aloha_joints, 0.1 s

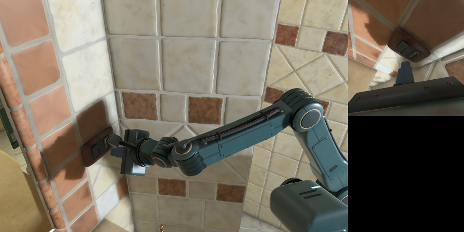R joints -49 29 84 50 16 146, 541 305 1177, 86 -13 -49, 30 -64 71, 0. Camera 72 730 1704, 45 -70 -56, -84 -54 -1
[-0.854, 0.502, 1.462, 0.869, 0.273, 2.540, 0.00]

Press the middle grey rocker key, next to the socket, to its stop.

[-0.819, 0.558, 1.415, 0.836, 0.256, 2.540, 0.00]
